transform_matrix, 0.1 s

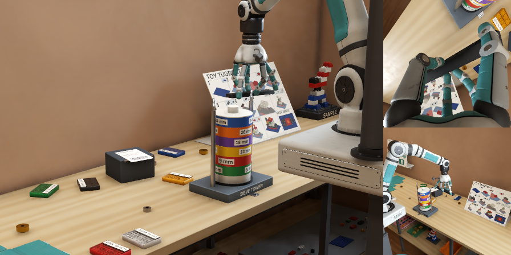R 550 -198 261, 0 -1 -100, 100 -5 0, 26, tips 0 -22 146, 90 -29 145, 12 17 146, -12 17 146, -91 -29 144. Base. Camera -638 1409 646, 65 -72 -25, -74 -67 0
matrix: 0.055 0.998 -0.002 0.550 0.998 -0.055 -0.009 -0.198 -0.009 -0.002 -1.000 0.261; gripper: 0.026; thumb: 0.000 -0.022 0.146; index: 0.090 -0.029 0.145; middle: 0.012 0.017 0.146; ring: -0.012 0.017 0.146; little: -0.091 -0.029 0.144
base: 0.000 0.000 0.000

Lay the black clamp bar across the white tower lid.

matrix: 0.049 0.999 -0.008 0.535 0.999 -0.049 -0.003 -0.159 -0.003 -0.008 -1.000 0.294; gripper: 0.012; thumb: 0.000 -0.012 0.141; index: 0.089 -0.029 0.145; middle: 0.009 0.009 0.142; ring: -0.009 0.008 0.142; little: -0.089 -0.029 0.145
